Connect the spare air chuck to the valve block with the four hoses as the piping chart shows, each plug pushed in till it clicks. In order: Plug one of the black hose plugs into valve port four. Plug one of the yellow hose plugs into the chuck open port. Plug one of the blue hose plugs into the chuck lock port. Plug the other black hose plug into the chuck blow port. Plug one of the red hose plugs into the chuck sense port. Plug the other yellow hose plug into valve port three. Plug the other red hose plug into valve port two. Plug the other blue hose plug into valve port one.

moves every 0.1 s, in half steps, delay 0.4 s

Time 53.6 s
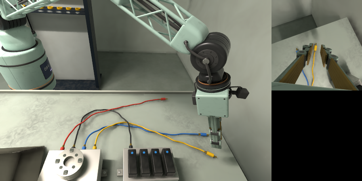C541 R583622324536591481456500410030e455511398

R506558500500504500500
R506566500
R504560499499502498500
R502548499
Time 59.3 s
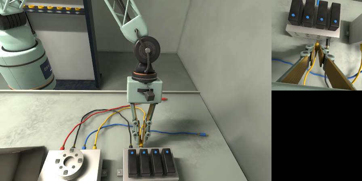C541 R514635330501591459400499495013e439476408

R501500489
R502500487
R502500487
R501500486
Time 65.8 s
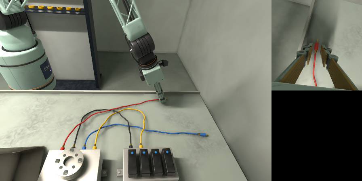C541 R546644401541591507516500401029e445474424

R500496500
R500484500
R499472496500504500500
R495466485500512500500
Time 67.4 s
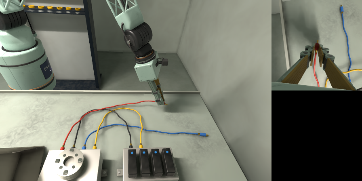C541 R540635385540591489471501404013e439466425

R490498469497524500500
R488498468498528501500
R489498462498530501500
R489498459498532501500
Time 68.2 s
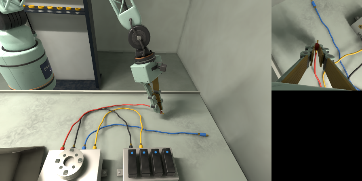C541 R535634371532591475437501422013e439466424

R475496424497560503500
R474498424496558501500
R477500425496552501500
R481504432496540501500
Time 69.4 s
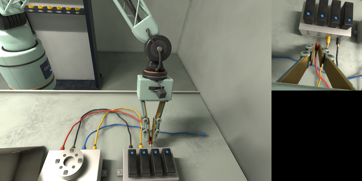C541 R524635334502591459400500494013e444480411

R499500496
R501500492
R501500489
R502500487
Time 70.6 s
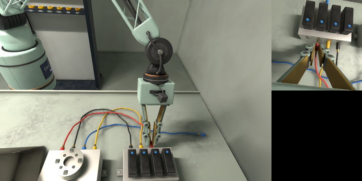C541 R524635329502591459400500495013e444482408

R503500485
R503500485
R503500482
R502500480
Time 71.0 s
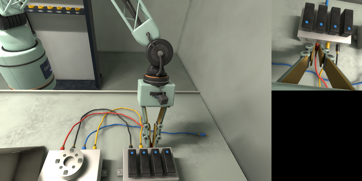C541 R524635327502591459400500495013e444483407

hold
R501498486
hold
hold
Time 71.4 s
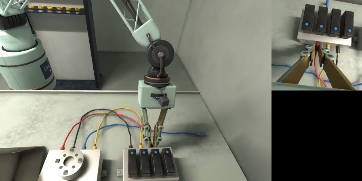C541 R524635326502592460400499494013e444484406

R501500492496500498516
R500500494
R500500497
R500498503
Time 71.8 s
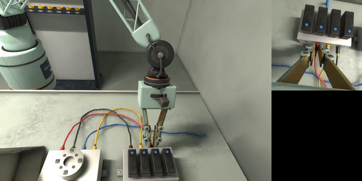C541 R524635325502592460400499494013e443484406

R500488506
R499478511
R506470519500496500500
R514468522500490500500
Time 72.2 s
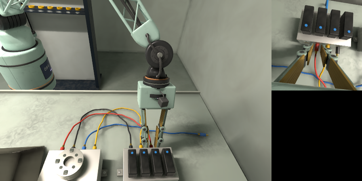C541 R524635325502591459400500495029e443483406

R531472524500478503500
R549478524501466502500
R568490524500454500500
R576494521500446500500
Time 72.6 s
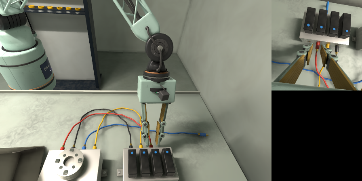C541 R526629329504591459400500491029e442478410

R576498521502446499500
R572498517502448496500
R568496515502450496500
R567496516502452496500
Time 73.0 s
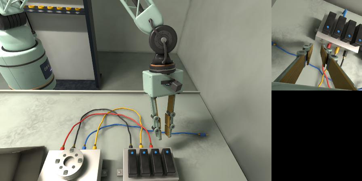C541 R539626334515591461409498459029e443478412

R564500516502452496500
R563500517502454496500
R564500516502454496500
R565500518502452496500
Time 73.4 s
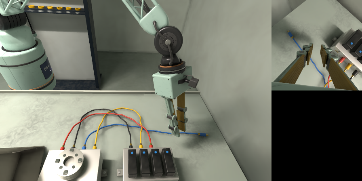C541 R555625338528591470430498429029e445482410

R570502517503450495500
R570504517503450495500
R561510516502456496500
R551510514502462496500
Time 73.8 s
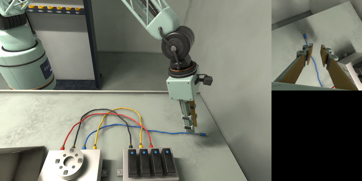C541 R568625342536591481458498409029e448489407

R539508511503472495500
R524508506503484495500
R511504504502492496500
hold
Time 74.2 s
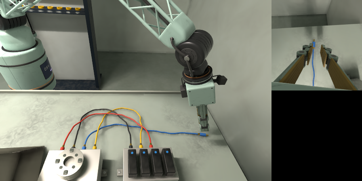C541 R581626345539592494490498401029e454502403

hold
hold
R500514500502504499500
R498530501502506499500
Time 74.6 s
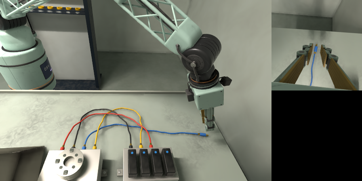C541 R585627346541591499498499400029e455507402

R498550501499508498500
R496558501499510498500
R497556500500508500500
R497548500
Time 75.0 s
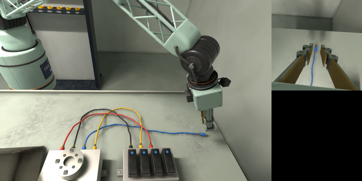C541 R585630346542591498495500400029e455507401

R500530500
R501518502
R500510500
hold
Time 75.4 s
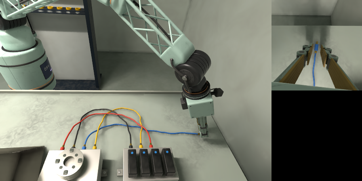C541 R584642346542591496490501400029e457512401

hold
hold
R500500500500500500470
hold
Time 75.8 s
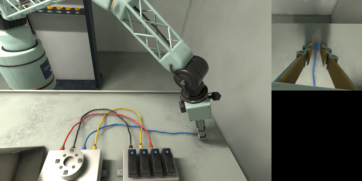C541 R584645346542591496490500400029e458513401

hold
hold
R500498500
R500486500
R497474500500504500500
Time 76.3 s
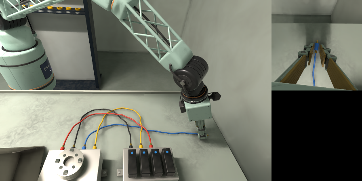C541 R584644346542591496490500400014e457513401

R484464500500512500500
R473462499498522501500
R459468496498534501500
R449482496500542503500
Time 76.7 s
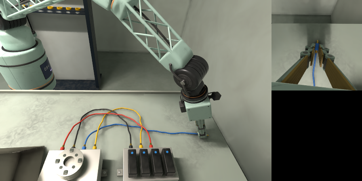C541 R584643346542591496490500401013e457511401

R445492494500546503500
R446494496498544504500
R449496496500542506500
R451498495500542506500
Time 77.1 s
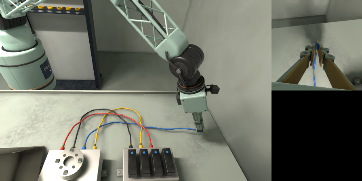C541 R577636345541590488470501405013e453498406

R449496493500544506500
R448498495498544504500
R448496495498546504500
R444496493498548504500
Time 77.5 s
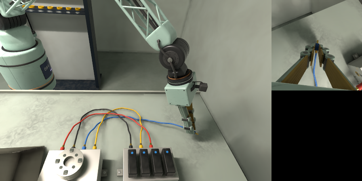C541 R566635345536590476442501419013e450489410

R438498493500552506500
R434498491498556504500
R430496489498558504500
R438500480498552504500
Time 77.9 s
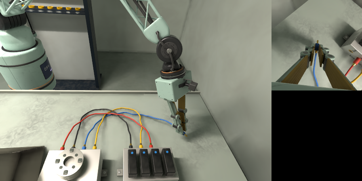C541 R554634344526591466418502442013e449484414

R450504469500540506500
R467510462500526506500
R484510463500512503500
R495506475
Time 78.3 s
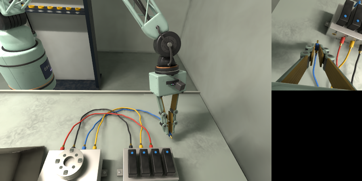C541 R540633342511591459402502479013e448482416

hold
R499500498
hold
hold
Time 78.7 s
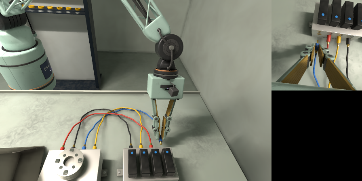C541 R534635335502591459400500495013e449486412

hold
hold
R500500494
R502500490
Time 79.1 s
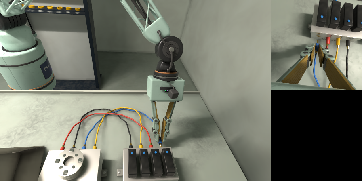C541 R534635334502591458400500495013e449486412

R501500489
R501500489
R501500489
R502500490
R502498490499500498500
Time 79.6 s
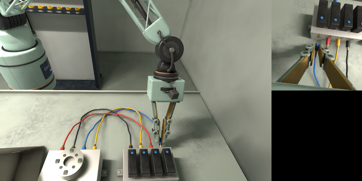C541 R534635333502591458400499495013e449487411

R501498489
R501500489
R501500489
R502500487
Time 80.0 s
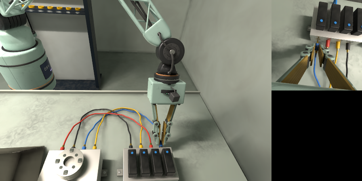C541 R534635330502591458400500495013e449488410

R503500485
R501500483
R501498483
R502500480
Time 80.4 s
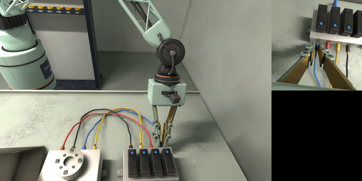C541 R534635328502591459400500495013e449489409

R502500480
hold
hold
R501500492496500498516
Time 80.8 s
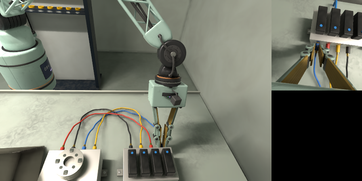C541 R534635327502591459400500495013e448489407

R502500496497500500500
R502500499
R500498503
R498490507
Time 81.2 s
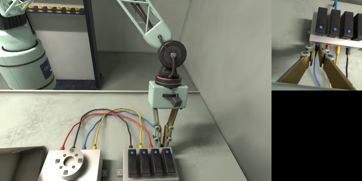C541 R534635326502591459400500495013e448489407

R498476513
R487458519
R474444522
R454438521
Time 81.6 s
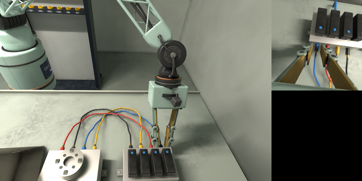C541 R534634326502591459400500495030e448489408

R438436517
R424436513
R417434511
R414434511
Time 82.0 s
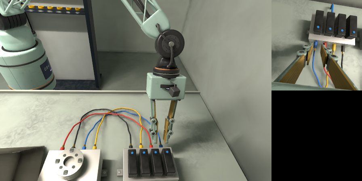C541 R530625330503591458400501494030e442477412

R414434511
R423442508
R433450508
R451466505
